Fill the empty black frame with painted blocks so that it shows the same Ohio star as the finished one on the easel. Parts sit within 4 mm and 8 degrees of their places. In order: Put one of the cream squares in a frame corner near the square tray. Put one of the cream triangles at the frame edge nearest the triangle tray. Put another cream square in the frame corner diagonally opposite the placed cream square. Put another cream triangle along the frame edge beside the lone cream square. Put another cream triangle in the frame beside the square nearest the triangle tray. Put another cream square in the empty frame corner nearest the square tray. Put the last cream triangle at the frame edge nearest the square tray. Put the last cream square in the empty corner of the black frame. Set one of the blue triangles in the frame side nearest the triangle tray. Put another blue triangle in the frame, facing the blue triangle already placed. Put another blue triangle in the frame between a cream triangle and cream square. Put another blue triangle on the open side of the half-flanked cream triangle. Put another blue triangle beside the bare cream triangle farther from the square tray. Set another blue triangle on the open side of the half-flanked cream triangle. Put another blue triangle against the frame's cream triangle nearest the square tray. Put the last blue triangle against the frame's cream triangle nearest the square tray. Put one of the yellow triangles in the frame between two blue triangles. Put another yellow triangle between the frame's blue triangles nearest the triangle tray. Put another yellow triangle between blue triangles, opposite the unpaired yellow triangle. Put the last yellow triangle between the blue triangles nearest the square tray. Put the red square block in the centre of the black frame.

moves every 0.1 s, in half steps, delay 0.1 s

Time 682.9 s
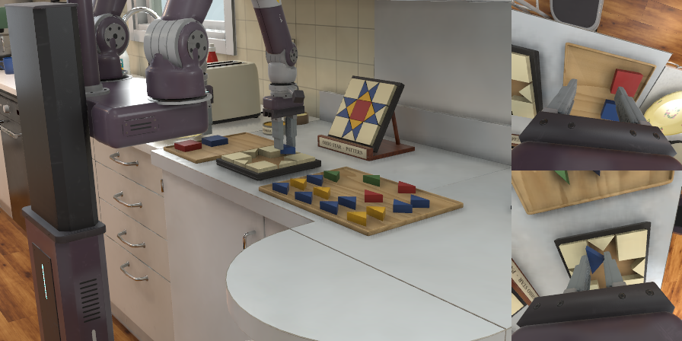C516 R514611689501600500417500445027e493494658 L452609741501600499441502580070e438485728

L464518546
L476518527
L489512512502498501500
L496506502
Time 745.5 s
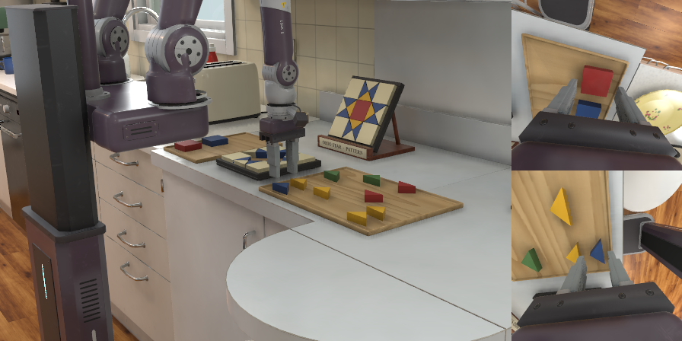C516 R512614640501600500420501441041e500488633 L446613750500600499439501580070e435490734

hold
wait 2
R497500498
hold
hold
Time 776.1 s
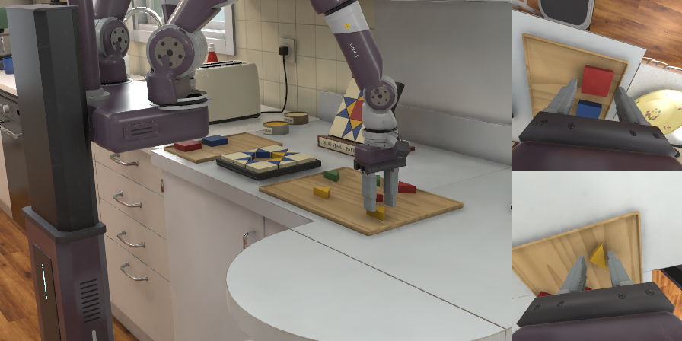C516 R559620592501600500412501452041e522503597 L446613750500600499439501580070e435489734

hold
R498498499500500500484
hold
hold
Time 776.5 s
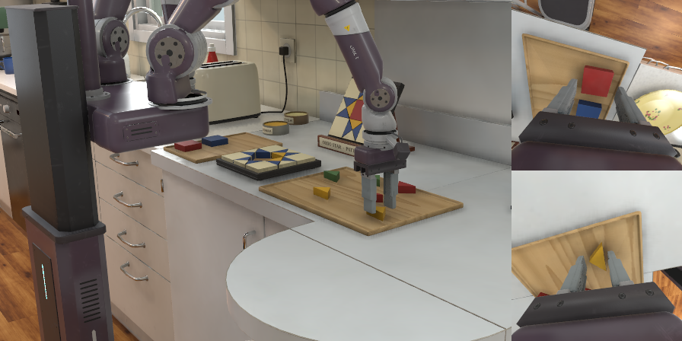C516 R559620592501600500412501452028e522503597 L446613750500600499439501580070e435489734

hold
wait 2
R497484501
R497470501
R493458507500506500500
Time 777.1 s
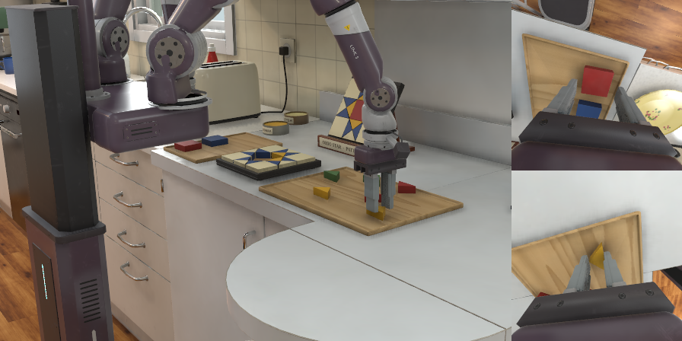C516 R559618592502600500412502452028e521501598 L446613750500600499439501580070e435489734

R486454517500514500500
R477458533500528500500
R467466548502542501500
R455480566502558501500
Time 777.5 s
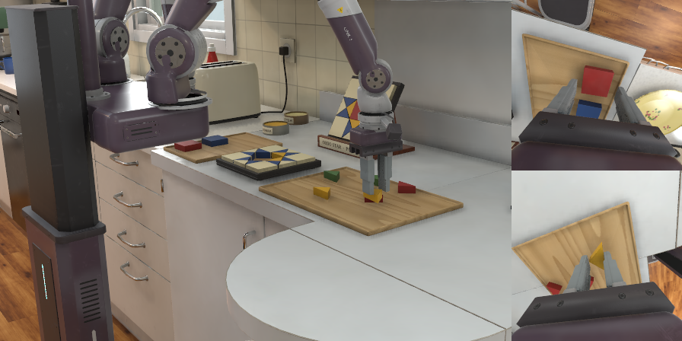C516 R556610597502600500406502466028e516493602 L446613750500600499439501580070e435489734

R445494581502572501500
R442500589502578501500
R441500590502578501500
R440498587502578501500
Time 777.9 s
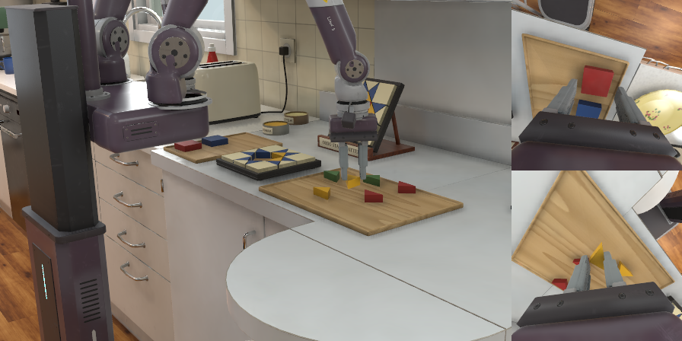C516 R545608614502600500401502517028e511489613 L446613750500600499439501580070e435489734

R440498587502578501500
R440498587503578502500
R439500589503578502500
R441500590502580501500
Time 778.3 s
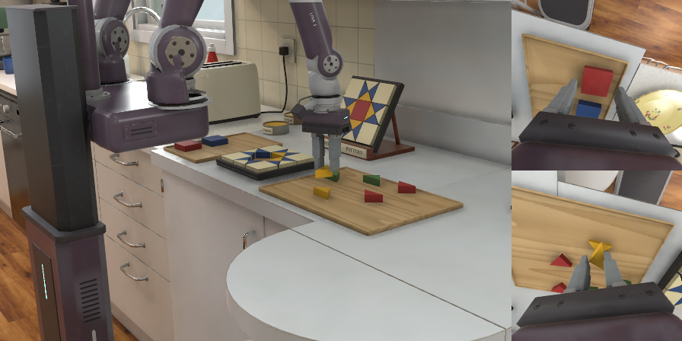C516 R533608633501600499426501568028e505487625 L446613750500600499439501580070e435489734

R442500589502580501500
R442500589502578501500
R440500587502578501500
R439500589502578501500
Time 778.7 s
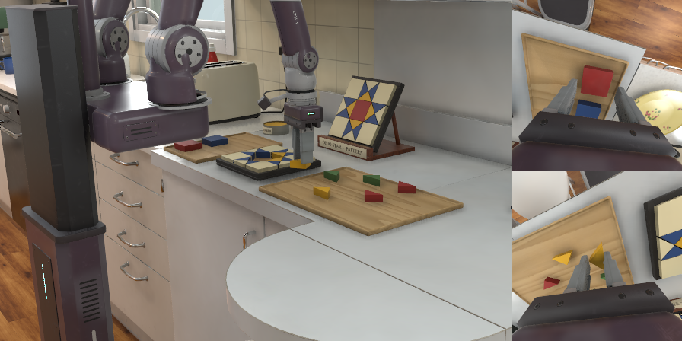C516 R521608652501600499475502597028e497487638 L446613750500600499439501580070e435489734

R442498589503578499500
R442498589504580501500
R442500589503580502500
R442500589502578501500
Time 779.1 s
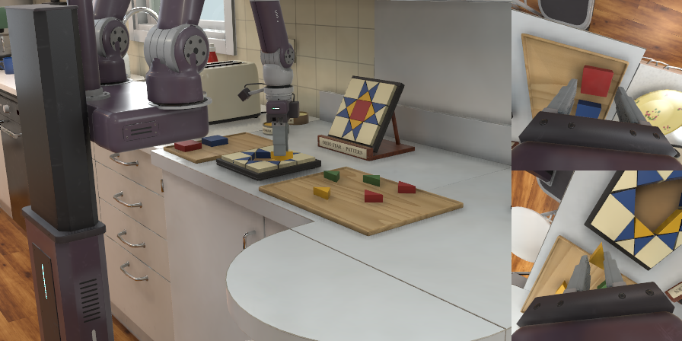C516 R508608670501600499532501595028e489488648 L446613750500600499439501580070e435489734

R443500587502576501500
R451502575502566501500
R460506558502552501500
R474514538502536501500
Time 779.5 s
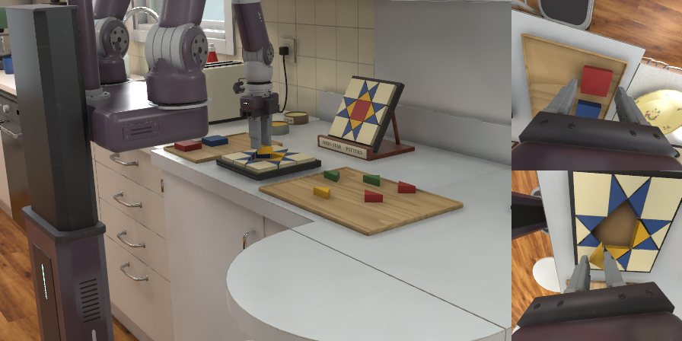C516 R497609687500600499574501567028e482491657 L446613750500600499439501580070e435489734

R484516523502522501500
R493512510503510499500
R496506502
hold
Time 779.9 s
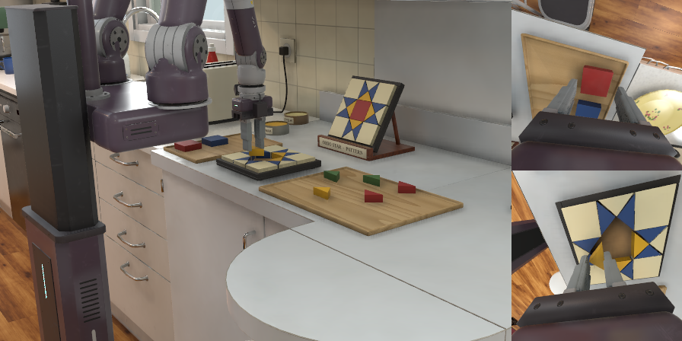C516 R494611692500600500583501556028e481494660 L446613750500600499439501580070e435489734

hold
hold
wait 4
R501500496
R503500495
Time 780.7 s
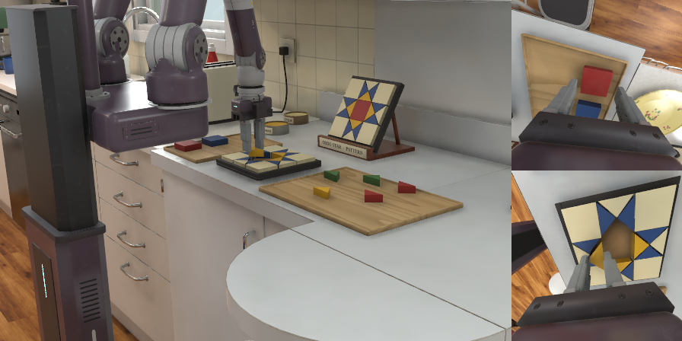C516 R494612692500600500583500556028e481494660 L446613750500600499439501580070e435489734

hold
R499498497
hold
hold
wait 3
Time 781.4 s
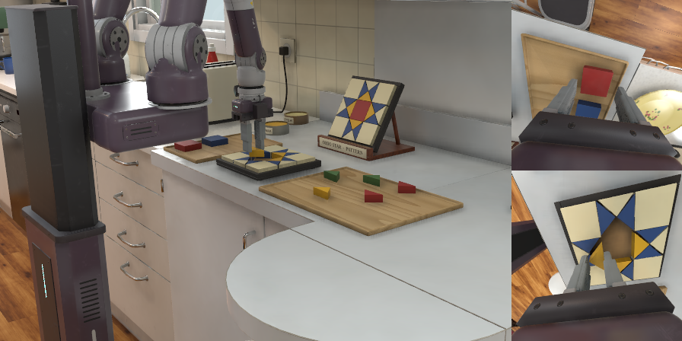C516 R494612692500600500583500556028e481494660 L446613750500600499439501580070e435489734

R500504500
R499512502500502500500
R499520502
R499524497
R498518496
